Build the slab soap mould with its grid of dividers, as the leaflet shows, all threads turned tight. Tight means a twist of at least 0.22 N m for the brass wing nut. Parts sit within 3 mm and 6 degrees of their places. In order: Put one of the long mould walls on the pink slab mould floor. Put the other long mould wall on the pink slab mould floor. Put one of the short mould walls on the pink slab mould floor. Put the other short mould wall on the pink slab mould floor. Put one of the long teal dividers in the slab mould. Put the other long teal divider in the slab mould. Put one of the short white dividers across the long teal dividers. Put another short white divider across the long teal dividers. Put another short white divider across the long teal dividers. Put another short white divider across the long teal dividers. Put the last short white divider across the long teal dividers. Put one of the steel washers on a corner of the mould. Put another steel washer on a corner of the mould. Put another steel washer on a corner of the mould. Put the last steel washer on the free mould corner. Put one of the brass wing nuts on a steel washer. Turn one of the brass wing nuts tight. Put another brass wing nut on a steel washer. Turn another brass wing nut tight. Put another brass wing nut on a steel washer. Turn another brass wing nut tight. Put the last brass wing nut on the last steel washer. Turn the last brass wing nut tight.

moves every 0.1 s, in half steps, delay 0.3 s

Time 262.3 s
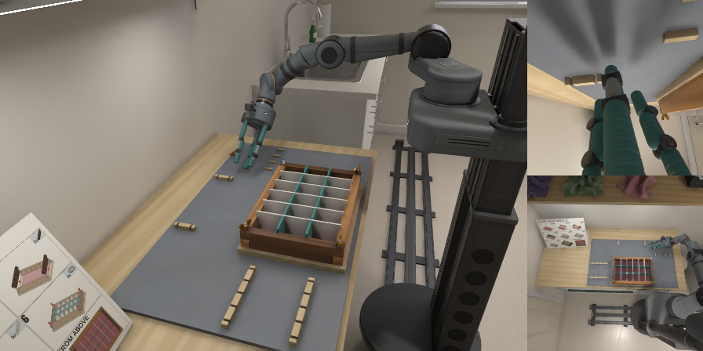C531 R481653535468564430582556513041e555577572

R514496454497470555500
R515494452496474553500
R516494456497478547500
R514498461498484538500
R509510473499490525500
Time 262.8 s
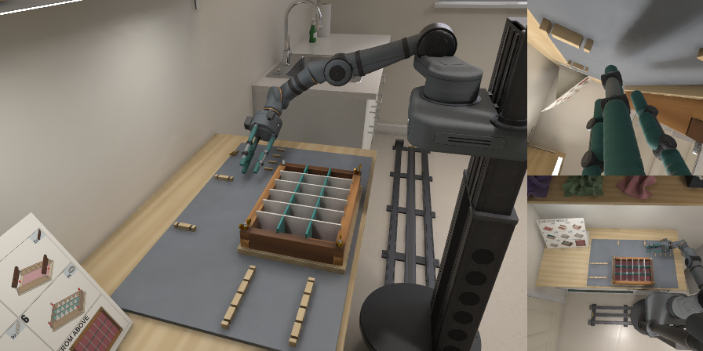C531 R485652523465544418539587530041e562592569

R504524486499496511500
R501520496
hold
R500500500500500500500
hold
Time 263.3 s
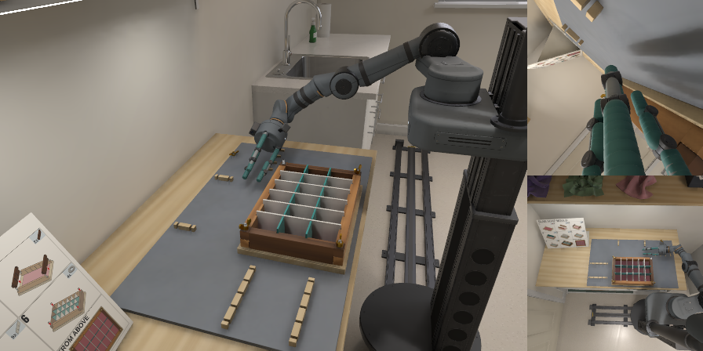C531 R488654516464534413513594532041e564599567

R499500502
R492490523512498505500
R485478550526492511518
R478482577550482521500
R471498596568472528500
